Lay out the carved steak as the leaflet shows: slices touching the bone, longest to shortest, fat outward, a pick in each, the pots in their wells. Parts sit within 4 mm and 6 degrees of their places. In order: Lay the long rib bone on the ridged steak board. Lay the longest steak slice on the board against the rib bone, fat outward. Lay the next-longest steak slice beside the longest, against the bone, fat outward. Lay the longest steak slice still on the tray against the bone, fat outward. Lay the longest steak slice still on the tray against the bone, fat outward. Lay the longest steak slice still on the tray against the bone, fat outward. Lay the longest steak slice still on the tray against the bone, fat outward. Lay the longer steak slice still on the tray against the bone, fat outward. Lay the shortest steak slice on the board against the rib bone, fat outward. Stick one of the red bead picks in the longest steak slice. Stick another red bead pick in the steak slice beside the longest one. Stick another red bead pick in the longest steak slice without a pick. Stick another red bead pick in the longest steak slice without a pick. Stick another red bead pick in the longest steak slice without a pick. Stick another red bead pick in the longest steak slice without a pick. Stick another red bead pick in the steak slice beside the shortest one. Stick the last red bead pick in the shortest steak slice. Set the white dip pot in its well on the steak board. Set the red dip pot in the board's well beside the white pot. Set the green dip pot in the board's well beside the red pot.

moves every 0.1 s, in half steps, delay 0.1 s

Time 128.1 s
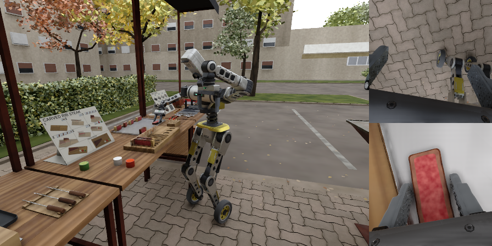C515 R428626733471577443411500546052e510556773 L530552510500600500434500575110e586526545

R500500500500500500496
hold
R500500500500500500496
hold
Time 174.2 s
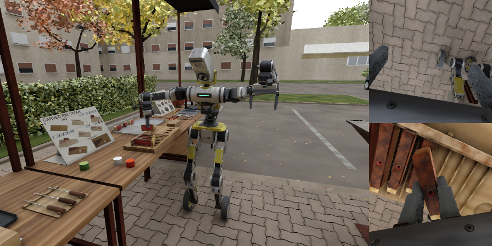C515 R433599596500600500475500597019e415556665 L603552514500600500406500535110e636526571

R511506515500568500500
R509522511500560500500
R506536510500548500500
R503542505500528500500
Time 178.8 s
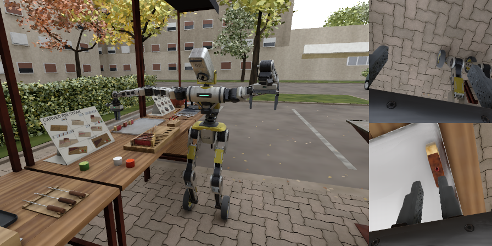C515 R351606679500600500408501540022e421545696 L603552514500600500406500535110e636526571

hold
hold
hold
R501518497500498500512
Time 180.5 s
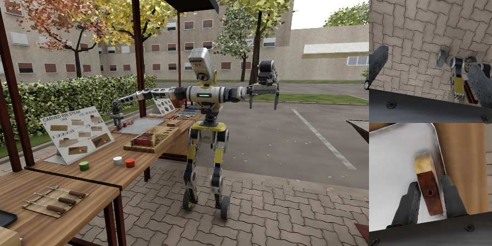C515 R349623680500600500407500537030e418550690 L603552514500600500406500535110e636526571

hold
R500500500500500500496
hold
R500500500500500500496
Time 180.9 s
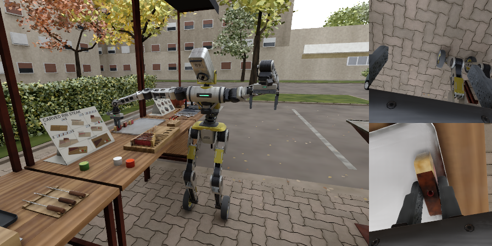C515 R349623680500600500407500537022e418550690 L603552514500600500406500535110e636526571

hold
R500500500500500500496
hold
R500490500500500500496
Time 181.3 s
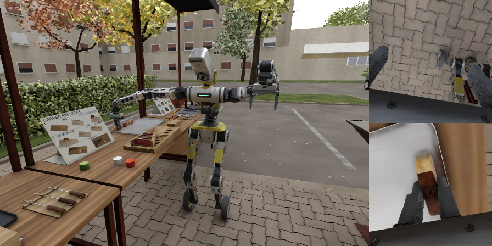C515 R349623680500600500407500537019e418550690 L603552514500600500406500535110e636526571

R500472500
R500448500
R500422500
R511410491499496498500
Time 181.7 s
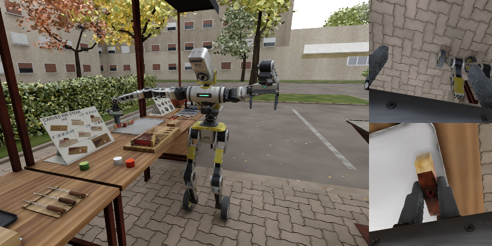C515 R349615679500600500407500536019e419548692 L603552514500600500406500535110e636526571

R528406480501486497500
R547424461502474499500e521478545
R570456441500462500500e528482553
R589482426499452498500e527484547
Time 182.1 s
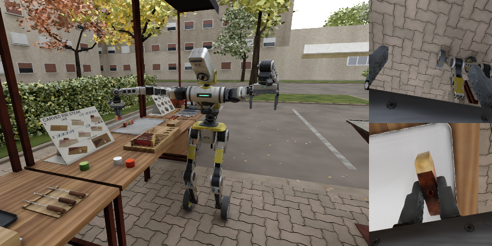C515 R356598673500600501403499523019e422543700 L603553514500600500406500535110e636526571

R601494419499446498500e524484537
R605500414499444498500e517492525
R606502412499442498500
R606504412500442496500
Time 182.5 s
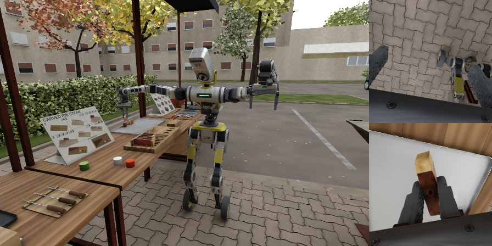C515 R378596656499600501401499484019e428540708 L603552514500600500406500535110e636527571

R608504411500442496500
R608502411499442498500
R609502412499442498500
R609504412501442497500
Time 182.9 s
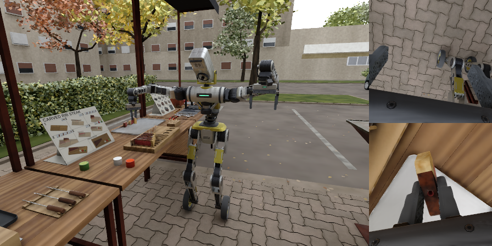C515 R400596637499600500417499444019e426541706 L603552514500600500406500535110e636526571

R606504412501442497500
R606502412499442498500
R605502414499444498500
R594514423499450498500
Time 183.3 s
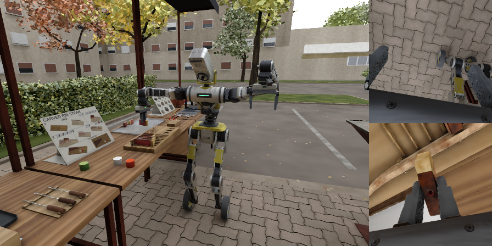C515 R423596618499600500449500414019e419546692 L603552514500600500406500535110e636526571

R569540444499462498500e487530429
R541560467499478498500e495518459
R517554486499490498500
R503538498500498500500
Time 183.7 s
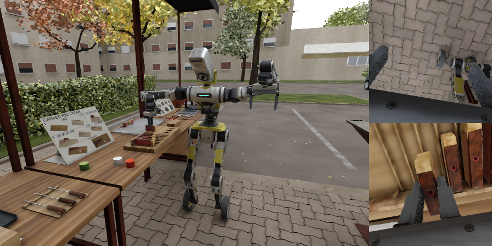C515 R436605608500600500471500404019e416553677 L603552514500600500406500535110e636526571

R501518502
R500504500
hold
hold
R499512498
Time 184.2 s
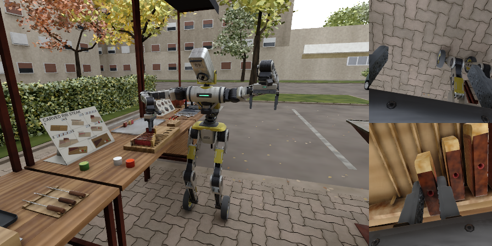C515 R436609607500600500471500404019e416554677 L603552514500600500406500535110e636526571

R498524497
R497526495
R497522495
R498520497
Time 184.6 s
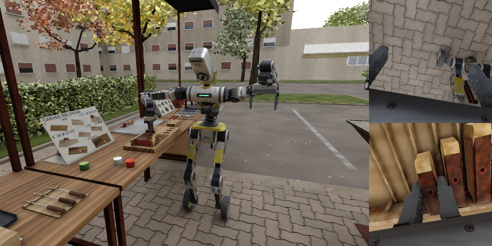C515 R436613607500600500471500404019e416555676 L603552514500600500406500535110e636526571

R496516498
R495510499
R494506501
hold
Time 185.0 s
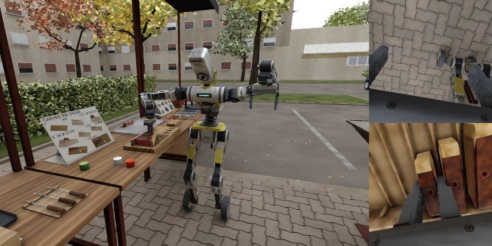C515 R435617606500600500471500404019e416556675 L603552514500600500406500535110e636526571

R498502501
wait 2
R500502500500500500510
R500502500500500500503
R500492500
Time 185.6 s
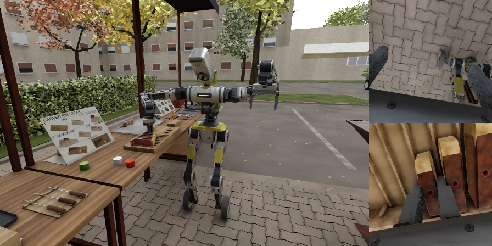C515 R435617606500600500471500404028e416556676 L603552514500600500406500535110e636526571

R500474500
R496448505500502500500
R492426514500506500500
R477432541500514500500
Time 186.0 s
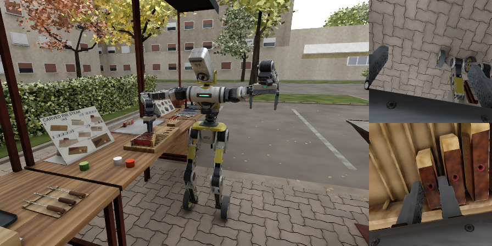C515 R434611607500600500470500405022e416555677 L603553514500600500406500535110e636526571

R457462578500528500500
R442486605500538500500
R437496615500540500500e548448620
R435498616500540500500
